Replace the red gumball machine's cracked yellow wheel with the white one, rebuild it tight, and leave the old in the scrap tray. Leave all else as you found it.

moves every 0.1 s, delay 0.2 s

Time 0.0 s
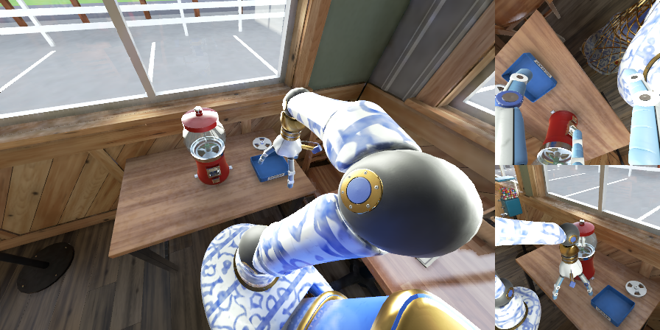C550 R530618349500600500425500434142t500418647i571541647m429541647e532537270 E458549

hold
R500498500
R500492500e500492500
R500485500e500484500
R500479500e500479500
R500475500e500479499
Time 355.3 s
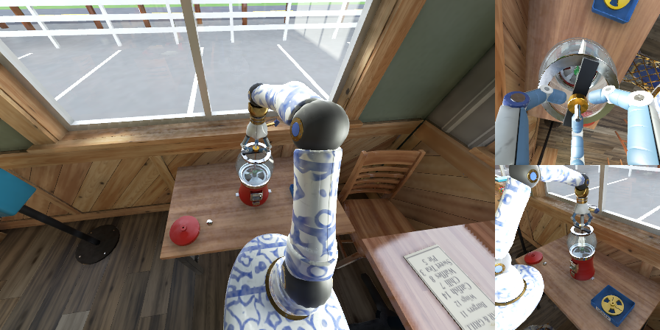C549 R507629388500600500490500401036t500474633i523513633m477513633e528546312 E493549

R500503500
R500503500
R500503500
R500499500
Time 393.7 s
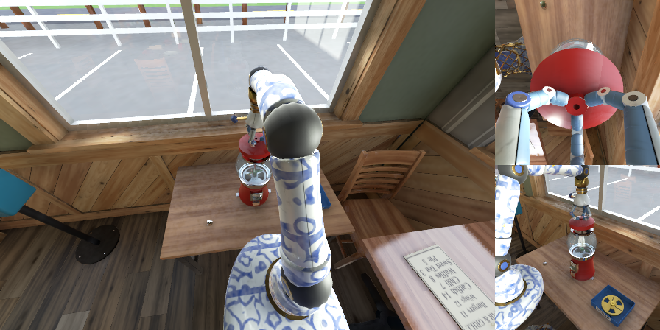C549 R507617387500600500540500592025t500478631i518509631m482509631e515544307 E493549

R500504501
R500505501
R500504500
R500504499
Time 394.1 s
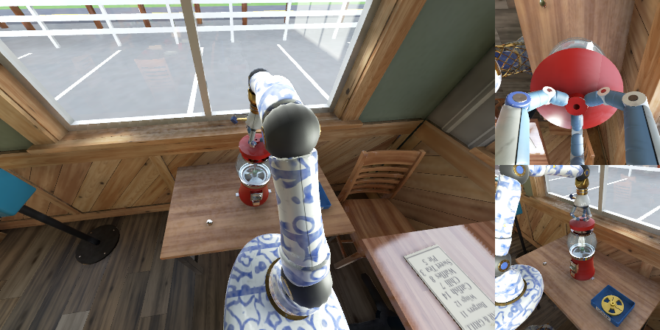C549 R507618388501600499541500591025t500478631i518509631m482509631e514545308 E493549

R500504499
R500504500
R500504500
R500505500
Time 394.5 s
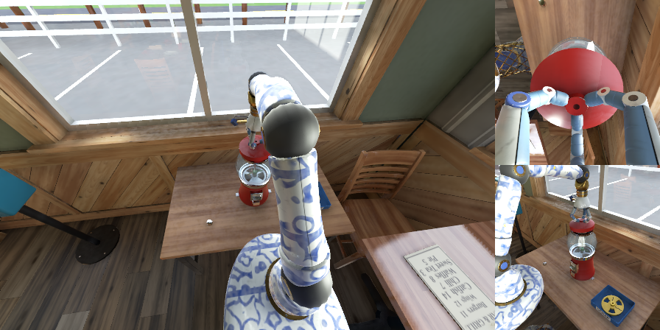C549 R507621388501600499541500591025t500478631i518509631m482509631e514545308 E493549

R500504500
R500504499
R500505499
R500504500
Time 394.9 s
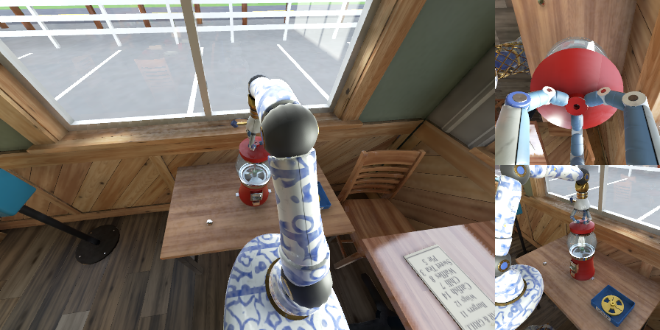C549 R507623388501600500541500591025t500478631i518509631m482509631e514546308 E493549

R501504500
R501504500
R500504500
R500505500
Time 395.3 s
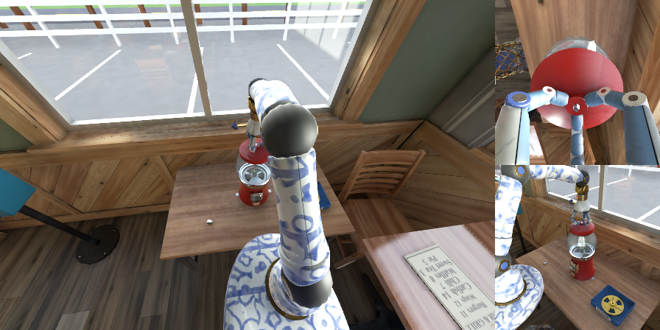C549 R507625388501600500541500591025t500478631i518509631m482509631e514546309 E493549

R500505499
R500499500
hold
hold
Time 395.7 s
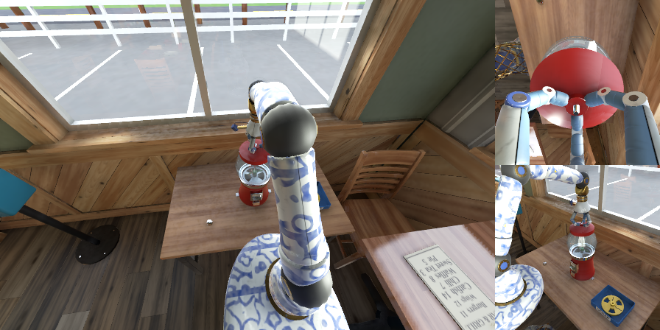C549 R507627388500600500541500591026t500478631i518510631m482509631e514546309 E493549

hold
hold
hold
R500498499t500507497i491493493m508495496
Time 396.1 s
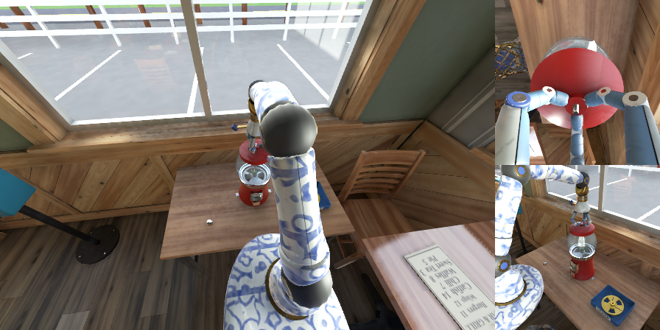C549 R507627388501600499541500591026t500477631i518509631m482509631e514546309 E493549

R500498499501500501500t500503499i496497498m504498499
Rt500499500i500501500m499500500
Ri501501500m499501500
Rt500498499i502501499m498501499
R500498500t500498499i502501499
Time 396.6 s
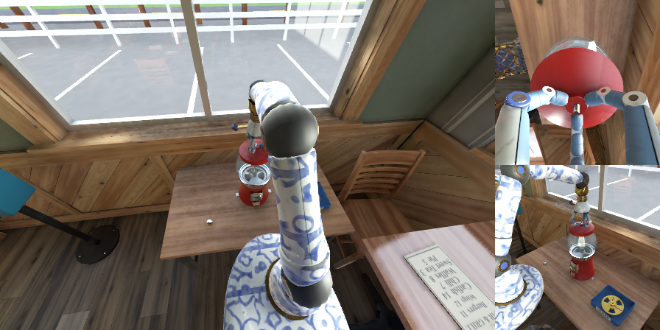C549 R507626388500600500541500591027t500477632i518509631m482509632e514546309 E493549

R501491500t500495500i504502500m496502500
R500484500500499500500t500495501i505504501m495504501
R497477496500496500500i505503501m495504501
R494474490500493500500i504503501
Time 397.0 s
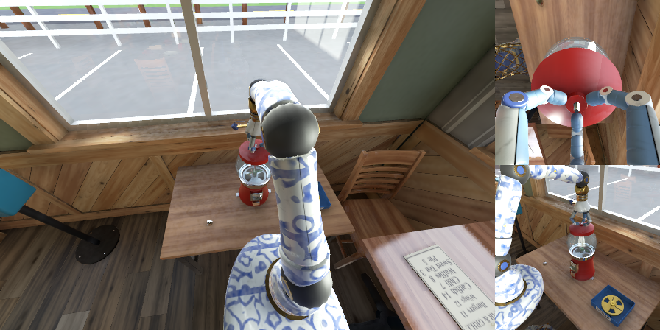C549 R507626388500600500541500591031t500475631i520511631m480510631e514545308 E493549

R490482482499490500500m498502501
R486493476499487500500i501501501
R482502472500484500500
R480508469500482499500
